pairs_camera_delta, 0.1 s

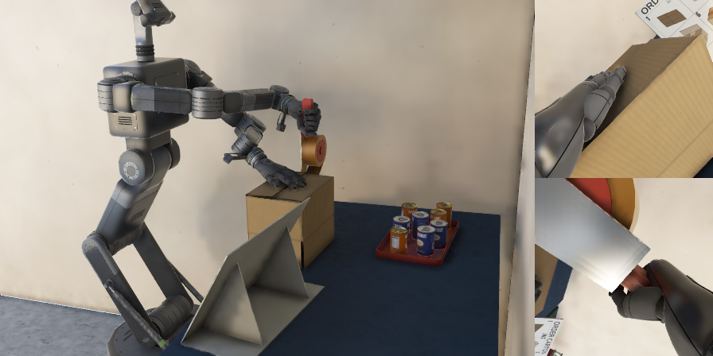R 133 -152 1984, -3 53 -85, 100 6 1, 0, tips 39 66 101, 20 41 66, 5 40 65, -10 36 62, -23 34 59. L 37 64 2011, 29 96 2, -64 17 75, 31, tips 58 -103 74, 28 -144 96, 5 -155 99, -17 -146 96, -40 -122 85. Base. Camera 1592, -4 -95 -30

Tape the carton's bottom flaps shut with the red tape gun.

R: position x=-2 y=-14 z=-9 rotation rx=-0.5 ry=+0.0 rz=+0.6 thumb thumb_x=-4 thumb_y=+8 thumb_z=-5 index index_x=+1 index_y=+4 index_z=-12 middle middle_x=+0 middle_y=+6 middle_z=-9 ring ring_x=-1 ring_y=+5 ring_z=-12 little little_x=+1 little_y=+5 little_z=-15 | L: position x=+2 y=+5 z=+4 rotation rx=+1.2 ry=-0.5 rz=+0.6 grip=-2 thumb thumb_x=+1 thumb_y=+2 thumb_z=+2 index index_x=-2 index_y=+4 index_z=+5 middle middle_x=+0 middle_y=+3 middle_z=+5 ring ring_x=-1 ring_y=+1 ring_z=+1 little little_x=+0 little_y=+0 little_z=+0 | base forward=+0 left=+0 turn_left=+0.0
